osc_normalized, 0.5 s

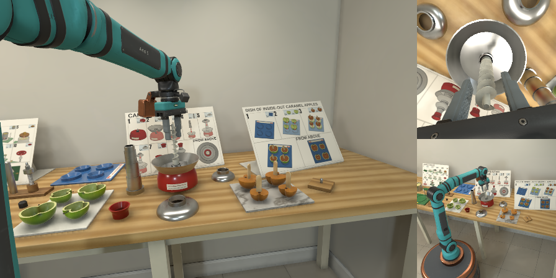R 652 118 193, 0 0 -100, -99 11 0, 45. Base. Camera 34 -339 337, 87 44 -21, 44 -89 -6

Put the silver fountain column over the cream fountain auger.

[-0.116, 0.125, 0.434, 0.002, 0.002, -0.013, -0.03, 0.000, 0.000, 0.000]
